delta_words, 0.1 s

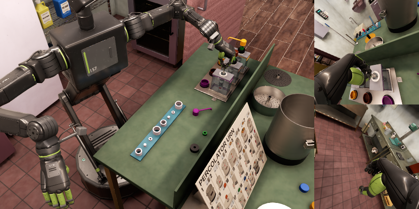R -281 801 385, 0 100 -1, 30 -1 -95, 50, tips 15 14 124, 21 79 125, 4 80 125, -12 80 122, -27 82 109. L 337 875 1101, 3 100 3, -99 2 15, 0, tips 16 -39 124, 23 -53 125, 6 -54 125, -10 -43 56, -22 -42 51. Base. Camera 1066, -1 73 69, 100 1 0

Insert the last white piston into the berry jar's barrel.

R right 1 tipaway 0 open 1t500501500i500500500m500500500r500501500l500500500 L down 1 away 1 tipaway 0t500493497i500504498m500504498r500499500l500500500 B500500500
